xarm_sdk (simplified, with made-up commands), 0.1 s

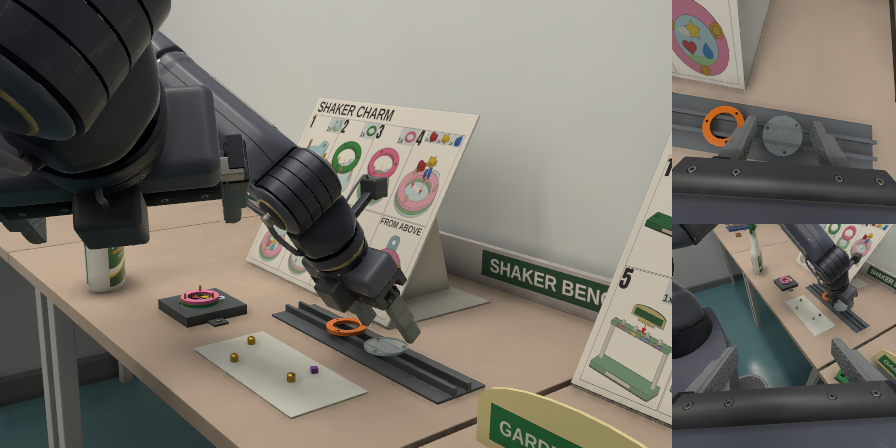R 279 -92 266, 25 82 -51, 96 -25 8, 110. L 615 188 44, 58 18 -79, 29 -96 0, 63. Camera 200 -570 370, 40 89 -23, 91 -41 1
right.set_servo_cartesian([278.8, -92.4, 265.7, 171.5, -58.8, 82.6])
right.set_gripper_position(850)
left.set_servo_cartesian([615.1, 188.3, 44.1, -179.8, -37.5, 16.9])
left.set_gripper_position(487)

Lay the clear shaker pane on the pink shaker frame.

right.set_servo_cartesian([279.0, -92.2, 265.7, 171.5, -58.8, 82.7])
left.set_servo_cartesian([614.5, 187.8, 40.8, -179.8, -37.5, 16.9])
